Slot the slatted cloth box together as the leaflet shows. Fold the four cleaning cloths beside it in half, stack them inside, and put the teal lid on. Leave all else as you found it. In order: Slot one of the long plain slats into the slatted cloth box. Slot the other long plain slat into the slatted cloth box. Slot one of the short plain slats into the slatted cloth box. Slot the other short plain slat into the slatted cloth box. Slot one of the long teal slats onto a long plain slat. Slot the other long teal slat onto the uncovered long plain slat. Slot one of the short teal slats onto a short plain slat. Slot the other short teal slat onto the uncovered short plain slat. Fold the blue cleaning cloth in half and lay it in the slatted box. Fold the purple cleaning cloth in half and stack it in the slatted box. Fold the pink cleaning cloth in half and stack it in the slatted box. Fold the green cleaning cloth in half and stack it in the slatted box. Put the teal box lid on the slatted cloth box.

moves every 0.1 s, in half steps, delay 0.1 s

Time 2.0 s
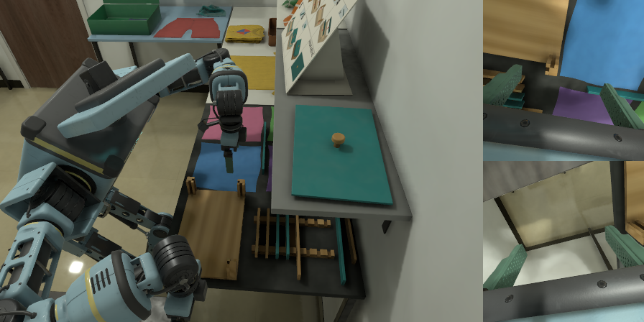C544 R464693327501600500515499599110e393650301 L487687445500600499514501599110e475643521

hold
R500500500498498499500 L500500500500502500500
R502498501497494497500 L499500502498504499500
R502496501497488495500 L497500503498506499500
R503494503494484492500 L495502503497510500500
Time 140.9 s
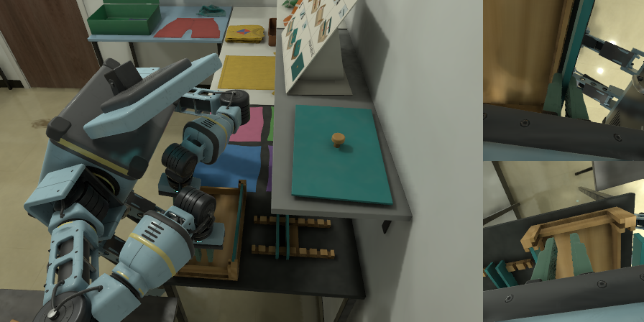C544 R469697362500600499401500510020e422646302 L445701407483598505402483509007e490655473

L502506501
L503506500
L501506498
L500506500
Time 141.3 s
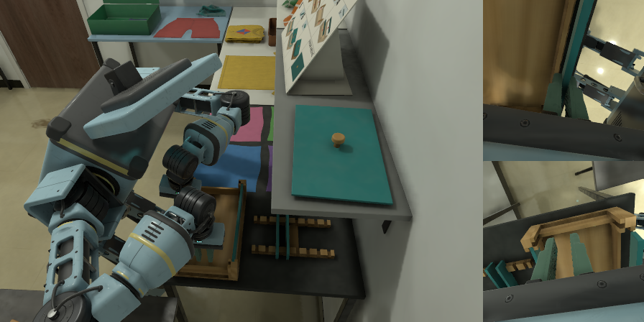C544 R469697362500600499401500510020e422647302 L446703407483598505402483509007e490656473

L500506500
L501506498500498500500
L501506498
L500504500
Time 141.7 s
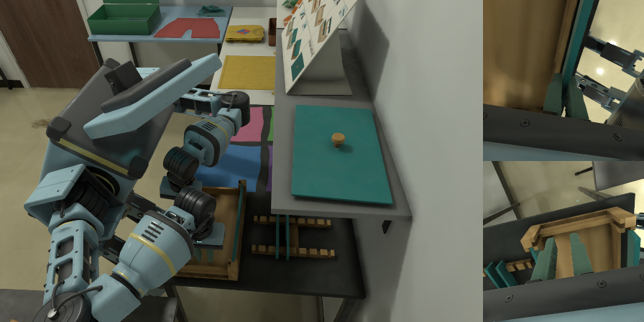C544 R469697362500600499401500510020e422647302 L446704406483598505402483509007e490656473

L500504500
L500504500
L500504500
L500504500
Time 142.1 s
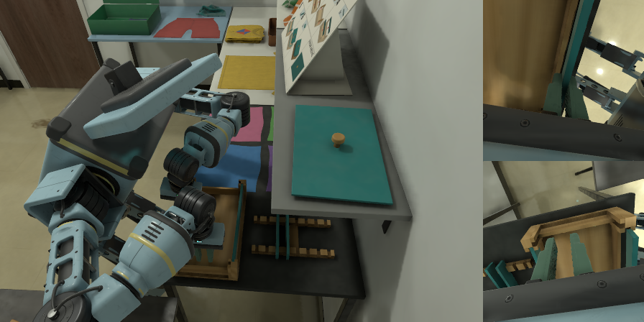C544 R469697362500600499401500510020e422647302 L446705406483598505402483509007e490657473

hold
L500502500
hold
L503500500
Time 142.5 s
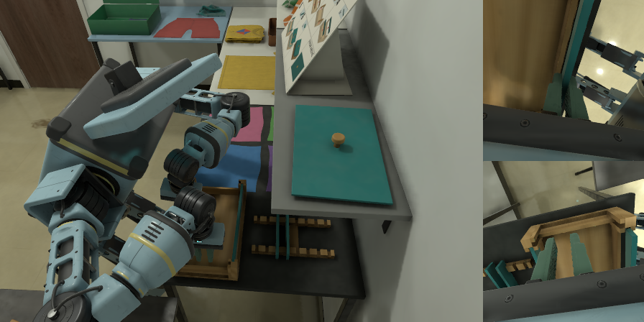C544 R469697362500600499401500510020e422647302 L446706406483598505402483509007e490657473

L503500500
hold
L503500500
hold
L503500500500498500500
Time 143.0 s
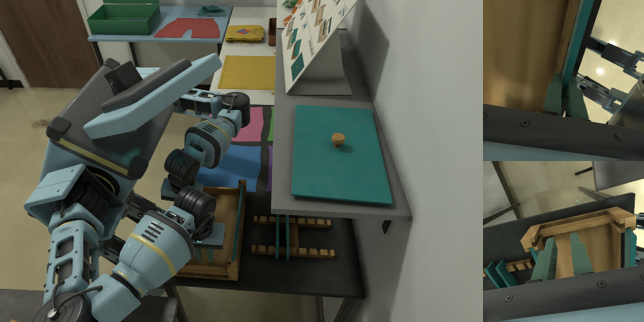C544 R469697362500600499401500510020e422647302 L446706406483598505402483509007e490657473

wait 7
L501500498
hold
L500500497
R500500500
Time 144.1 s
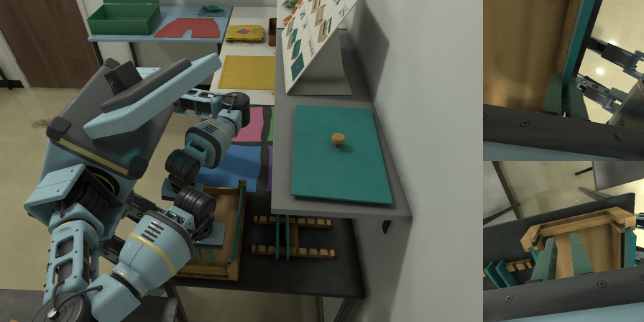C544 R469697362500600499401500510020e422647302 L446706406483598505402483509007e490658473

hold
L501500498
L500500497
hold
L500500500
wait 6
L501502498
hold
L500504500497498500500
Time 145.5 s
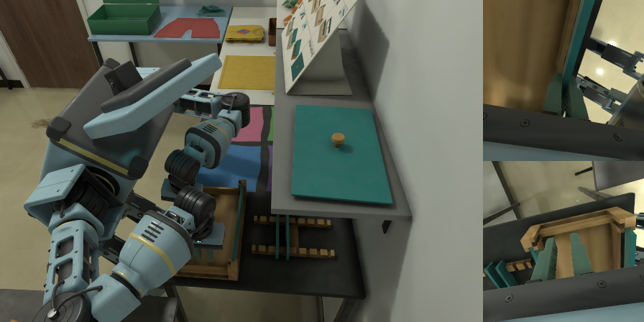C544 R469697362500600499401500510020e422646302 L446706406483598504402483509007e490658473

L500504500
L501504498
L501504498
L501504498497498500500
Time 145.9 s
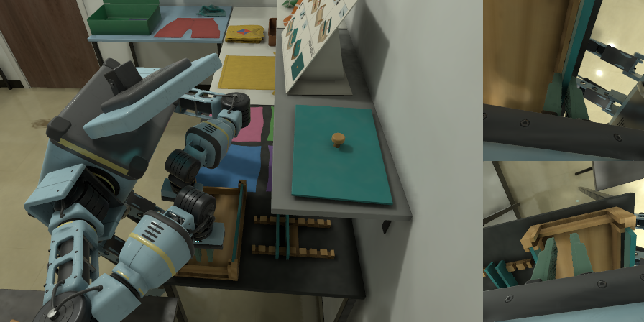C544 R469697362500600499401500510020e422646302 L446707406483598503402482509007e490658473

hold
L503502500
L503502500498500499500
hold
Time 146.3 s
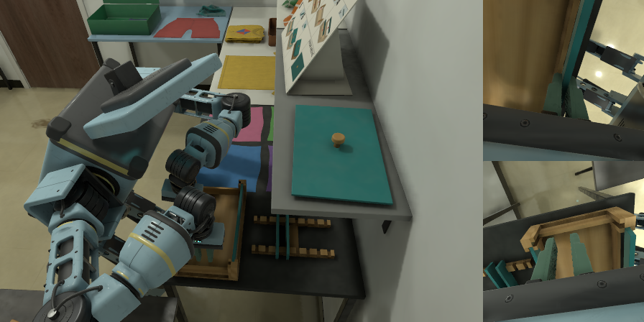C544 R469697362500600499401500510020e422646302 L446707406482598502402482509007e490659474

hold
L504500498
hold
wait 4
L503502500500500494500
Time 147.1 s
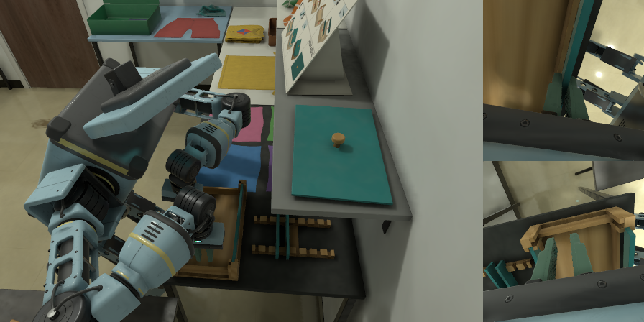C544 R469697362500600499401500510020e422646302 L446707406482598501402482509007e490659474

hold
L503504500500500494500
L503504500498500493500
L503504500499500492500
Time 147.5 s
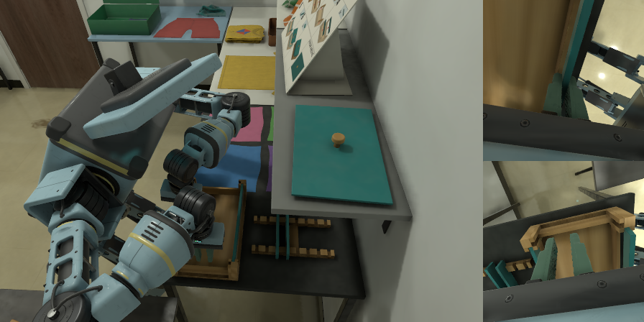C544 R469697362500600499401500510020e422646302 L446708406486599501401486509007e490658474

L503504500499500492500
L503504500501500493500
L503504500501500493500
L502504501499500492500
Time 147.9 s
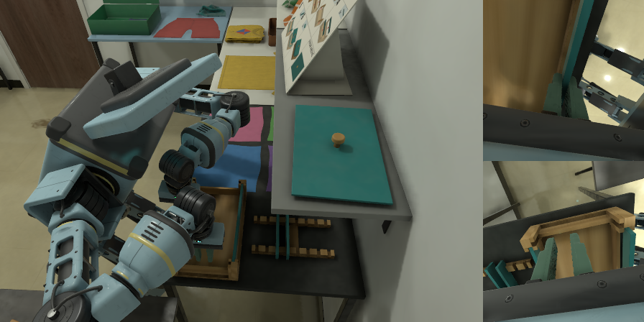C544 R469697362500600499401500510020e422646302 L446708406491600501401491509007e490657473

L502506501499500492500
L502506501499500492500
L501504498498500493500
L500504500498500493500
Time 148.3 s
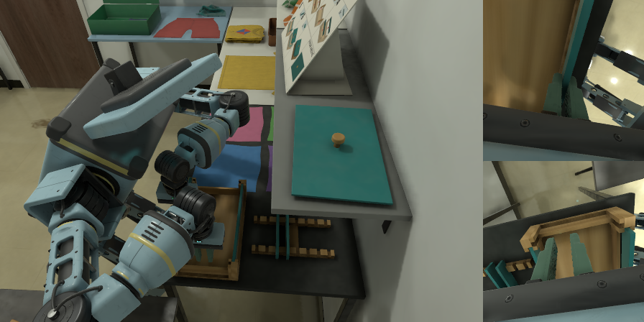C544 R469697362500600499401500510020e422646302 L446709406497600500400497509007e489655472

L500502500500500494500
hold
L500500500
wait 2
L500502500
L500506500
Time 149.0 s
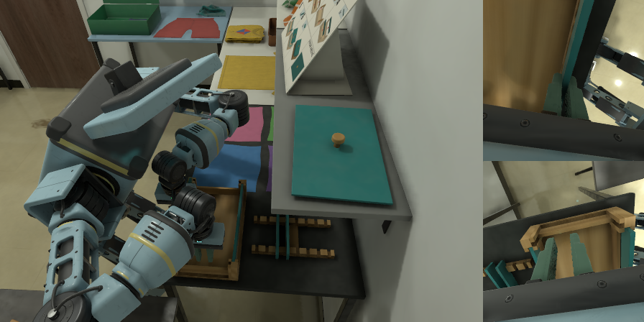C544 R469697362500600499401500510020e422646302 L446710406500600500400500509007e489654471

L500510500
L500512500
L500510500
L500510500
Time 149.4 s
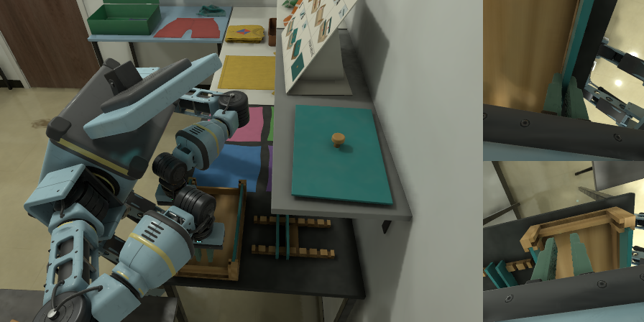C544 R469697362500600499401500510020e422646302 L446712406500600500400500509007e489655471

L500510500
L500508500
L500508500
L500506500
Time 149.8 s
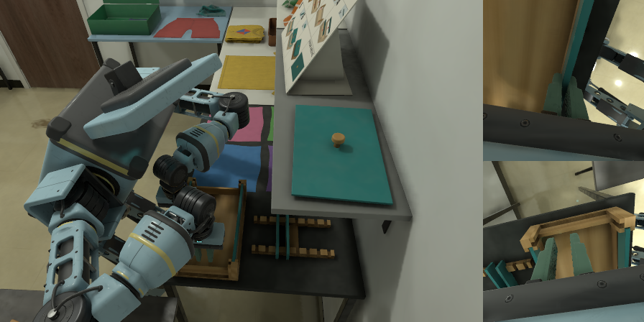C544 R469697362500600499401500510020e422646302 L446714406500600500400500509007e489656471

L500506500
L500506500
L500506500
L500500500500500500500
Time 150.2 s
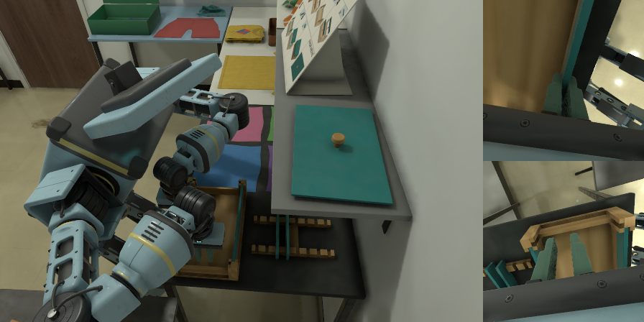C544 R469697362500600499401500510020e422646302 L446715406500600500400500509007e489657470

hold
hold
hold
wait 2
L500500500500500500513
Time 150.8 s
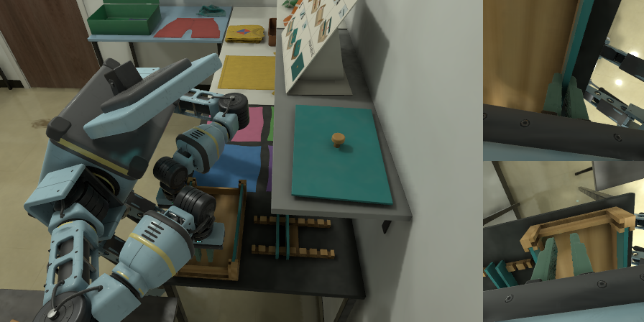C544 R469697362500600499401500510020e422646302 L446715406500600500400500509007e489657470

hold
hold
hold
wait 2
R505500504 L500494500
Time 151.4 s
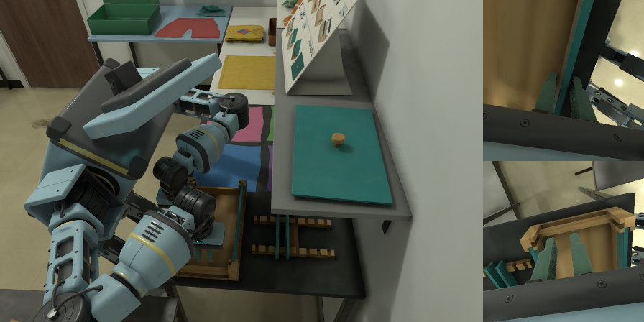C544 R469697362500600499401500510020e422646302 L446715406500600500400500509020e489657470

R509502508 L500486500497500500500
R514504515500500497500 L500478500
R518504519500500494500 L500470500500500500500
R523502520 L501462498
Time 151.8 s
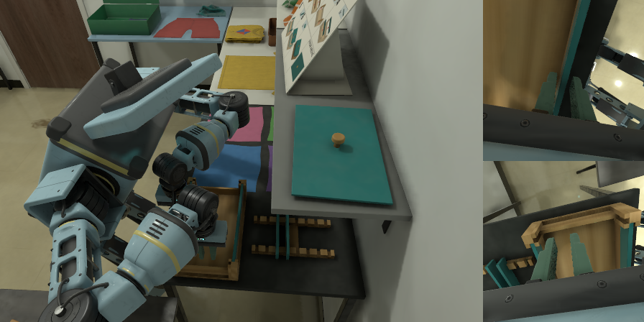C544 R471697364501600499401502510020e424646303 L446711406500600499400500509020e489656471

R526504522501500496500 L502460501
R527506524500500494500 L505464510
R526506525500500494500 L509470521500500500503
R526504525501500496500 L517480539
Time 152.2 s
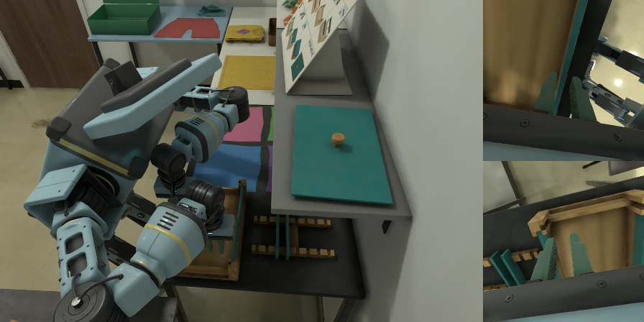C544 R477698369505600499401505510020e430645306 L447703407500600499400500509021e489651472

R527506524501500496500 L523490552
R527508524498500496500 L527494558
R527510524498500496500 L527496558500502500500
R526510522e524492515 L527496558
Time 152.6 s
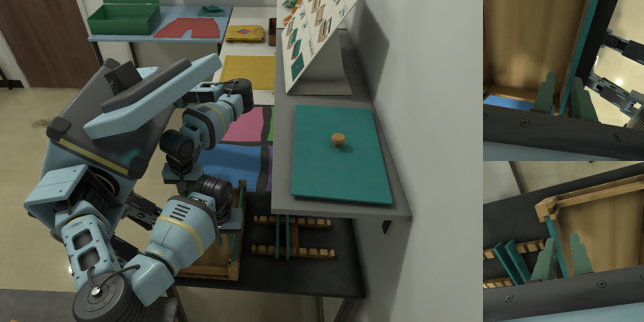C544 R483700374508600498401508510020e437645310 L452700419500600499400500510023e492650483

R526510522501500496500 L525494559500500500504
R526508522 L527494561
R526508522500500497500 L527494558502500501503
R527508521498500496500 L527494558
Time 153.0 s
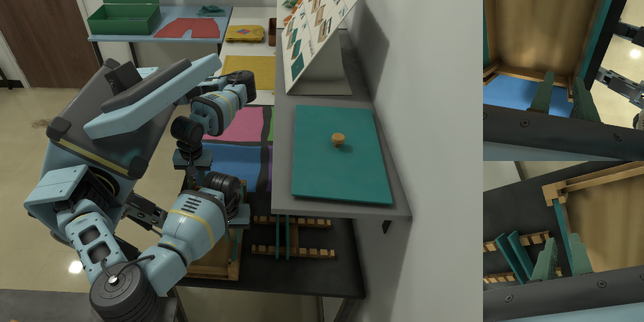C544 R489702379510599499401510510020e443644314 L458699432500600499401500510028e495651498

R526510522498500496500 L527494558
R526510522501500496500 L527494558
R526510522501500496500 L525494559501502498503e492500570
R527510521498500496500 L522496559e488496572
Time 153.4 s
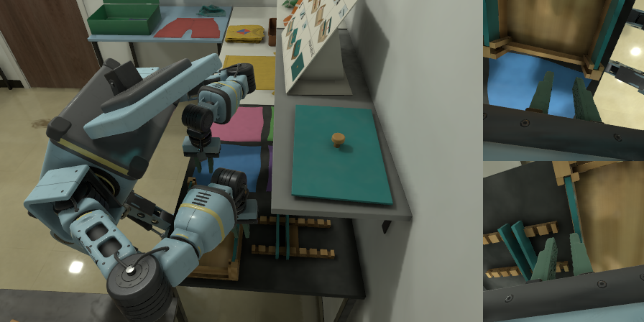C544 R495704384513599498401513510020e448644319 L464698445500600499401500510031e495653513

R526510522 L522500559
R527512521 L521502561
R527514518502500501500 L518500561
R525516517502500504500 L518500561
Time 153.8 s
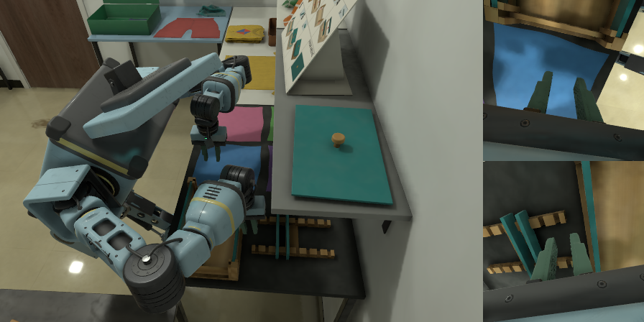C544 R501707388514599498402515510020e454645324 L468698458500600499401500511031e492653530

R525516517502500504500 L518500561500498500504
R525516517502500504500 L518500561
R525514517500500503500 L520500562502500501503
R527516515500500503500 L520502562
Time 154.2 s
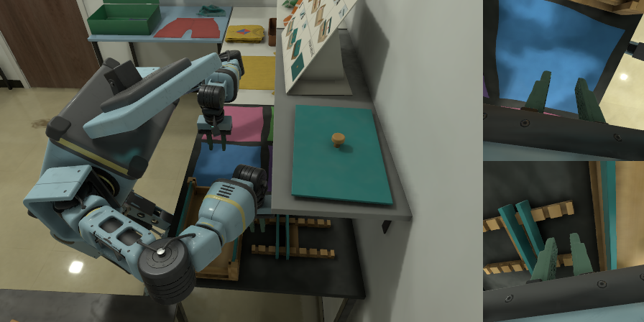C544 R506710392511599499401511510020e459647328 L473698472500600499401500510037e485656546

R527516515500500506500 L518502561e453502566
R528512511500500506500e517500526 L518500561
R530508508500500506500e517500523 L518498561
R533506505502500507500 L518500561
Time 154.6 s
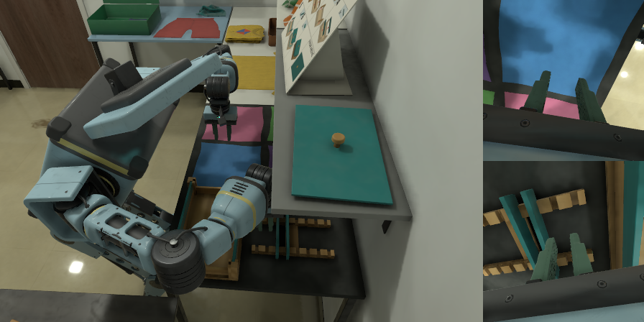C544 R513713395507600499401507510020e463649334 L477698485500600499401500511036e474657560

R531506504502500507500 L520500560500500500504
R527506502502500507500 L518500553
R524506503500500506500 L513500546
R518504500 L511500536
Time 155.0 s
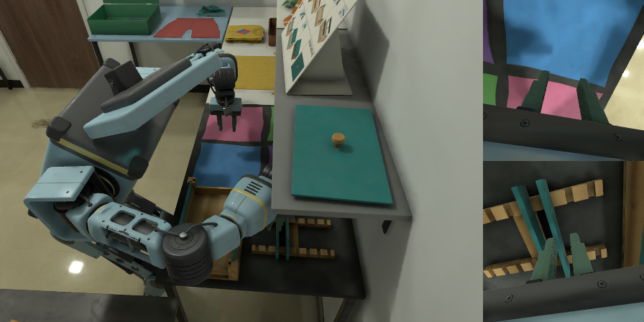C544 R519714395501600500401501510020e466651339 L481698498500600499401500511040e463659571

R513502501500500503500 L507500525
L504500511
R503500500
hold
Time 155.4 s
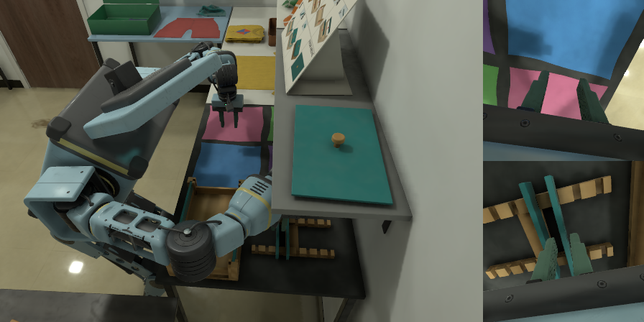C544 R522715395500600500401500510020e468652342 L482698502500600499401500511040e458659574

L500500500
R500502500
R499510502
R497520500
R499524502
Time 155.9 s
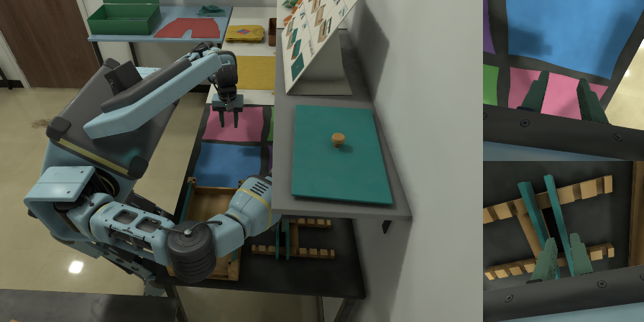C544 R521716396500600500401500510020e468652342 L482698502500600499401500511040e458659574

R500526500
R500526500
R500524500
R500516500
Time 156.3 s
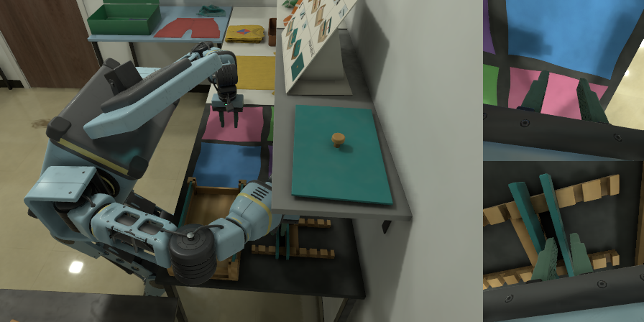C544 R521722395500600500401500510020e468655342 L482698502500600499401500511040e458659574

hold
hold
hold
R500500500500500500480
hold
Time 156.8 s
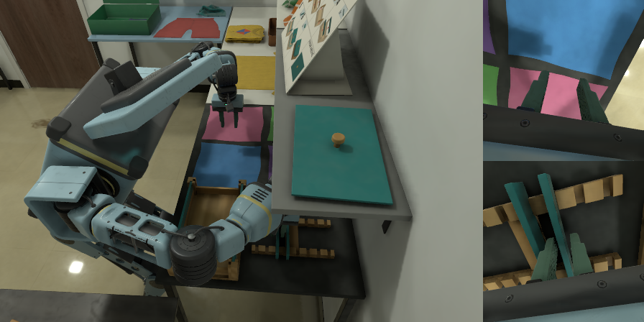C544 R521723395500600500401500510020e469657342 L482698502500600499401500511040e458659574

hold
hold
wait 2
R500494500
R500490500e497490497
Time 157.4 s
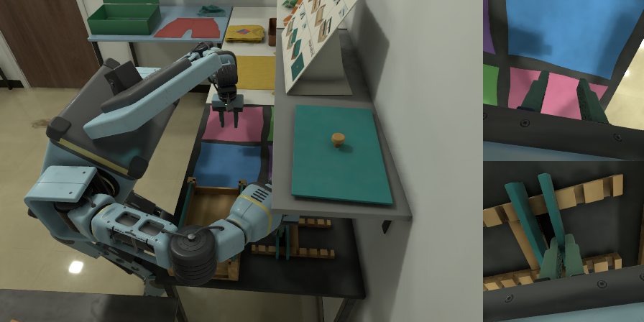C544 R521723395500600500401500510007e469656342 L482698502500600499401500511040e458659574

R500484500e497486497
R500478500e497486497
R500472500e499484502
R499470502
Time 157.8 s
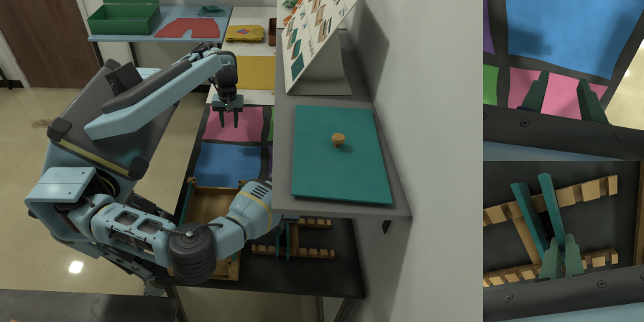C544 R521719395500600500401500510007e468654342 L482698502500600499401500511040e458660574

R489474501500500497500
R474482499500500497500
R467482498500500494500
R460486497500500494500
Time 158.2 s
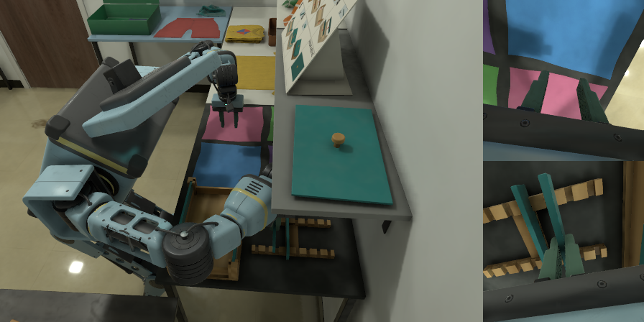C544 R518714396502600500401502510007e467651340 L482698502500600499401500511040e458658574

R457486497498500493500
R456484496498500493500
R457482494498500493500e475478471
R460482491501500493500
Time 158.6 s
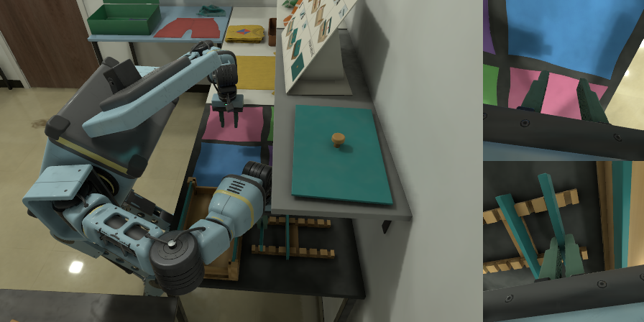C544 R508710395508600499401508510007e462648333 L482698502500600499401500511040e458658575

R461480490500502494500
R464474487500506494500
R468472482500510497500
R470470479500512500500
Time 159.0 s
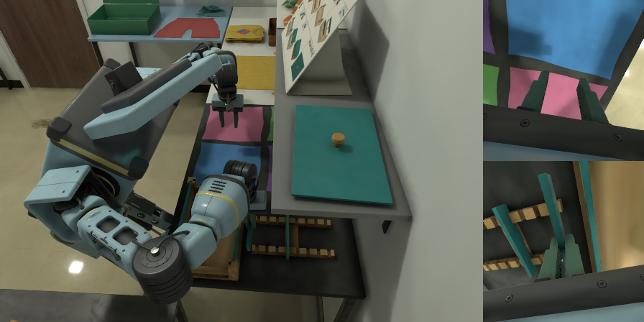C544 R500705393513599499402513513007e457645327 L482698502500600499401500510040e458659574

R473482479502520504500
R474492478503526505500
R474496478503530505500
R474496478502530504500
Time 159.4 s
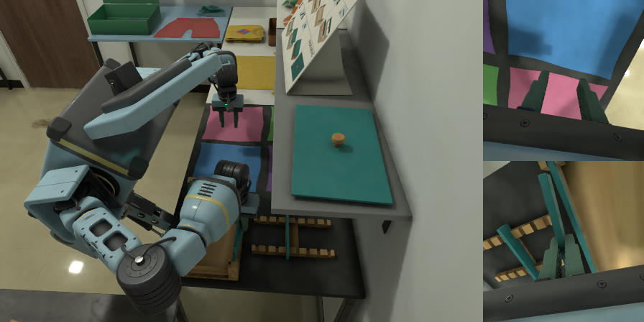C544 R494702388510599498405510530007e452643322 L482698502500600499401500511040e458659574

R474496478502530504500e477492480
R474496478502530507500
R474496478502528507500
R474498478502528504500
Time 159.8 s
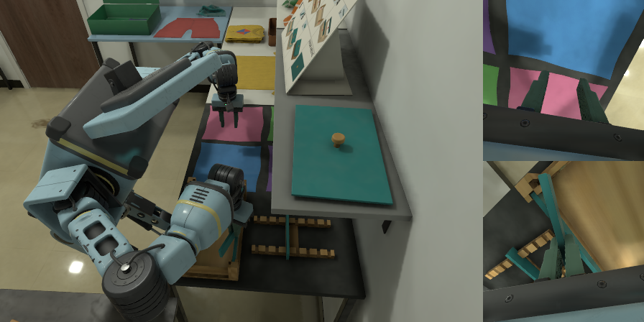C544 R488701383506600498414506551007e448642318 L482698502500600499401500511040e458659574

R474496478502530504500
R473496479503530505500 L500500500
R475496480503528505500
R477498480503530505500
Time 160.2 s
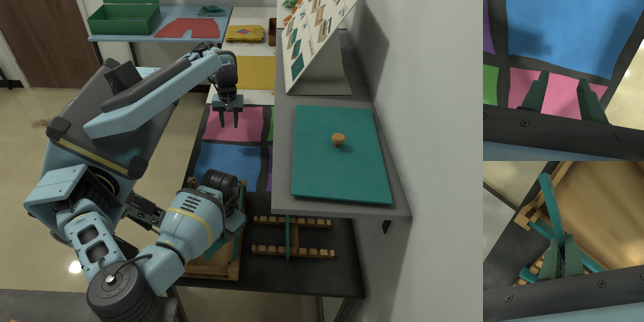C544 R482700378502600500428501569007e442643314 L482698502500600499401500511040e458659574

R478500483503530505500
R478500486505528504500e473496485
R479502487505528504500e473502482
R479502487505530504500e473506482
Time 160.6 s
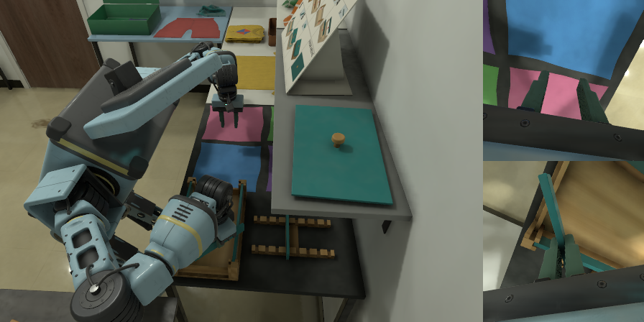C544 R477700375499600503445497583007e437643310 L482698502500600499401500511040e458659574

R479502487506530505500
R481502489506528505500
R481502489505528504500
R479502487505530504500
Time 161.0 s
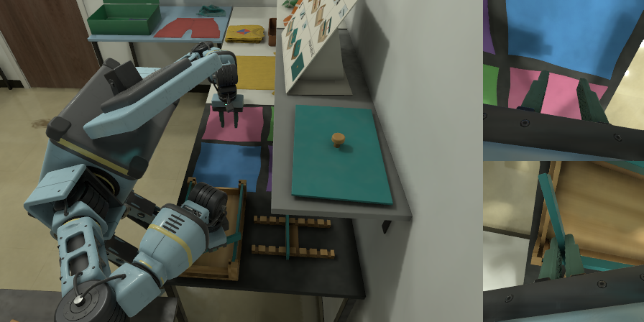C544 R473701372496600508465491593007e431645306 L482698502500600499401500511040e458659574

R479502487506530502500
R481502489506528502500
R482502487505528504500
R482502487506530505500
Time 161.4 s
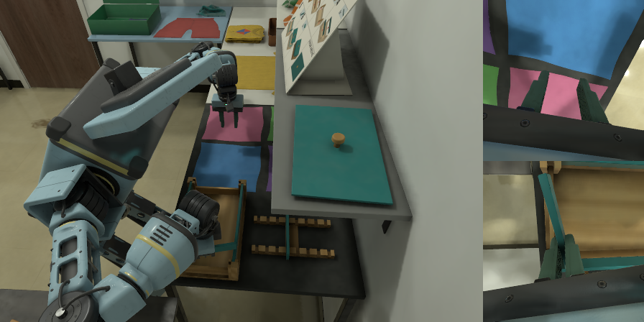C544 R468701369496599513487487598007e424647303 L482698502500600499401500511040e458659574

R482502490505526504500
R484502491503522503500
R488502492503516503500
R491500495503512503500
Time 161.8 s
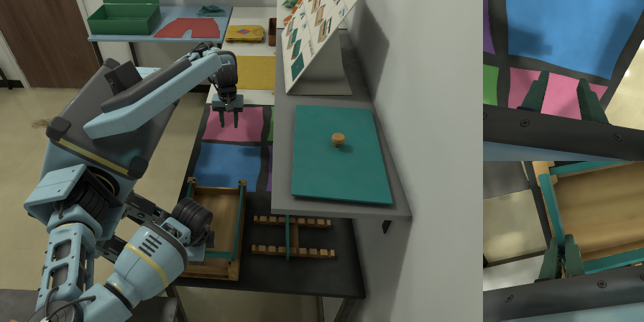C544 R464702367496599517507483598007e417650300 L482698502500600499401500511040e458659574

R497500497
hold
hold
hold
R500502500
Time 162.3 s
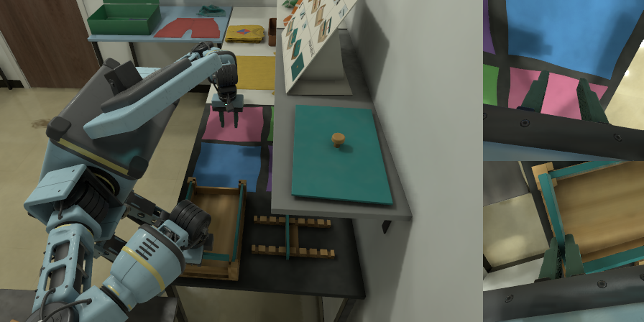C544 R464702366496598518510483598007e415650300 L482698502500600499401500511040e458659574

R500504500
R500506500
R501506498
R503506500501502498500
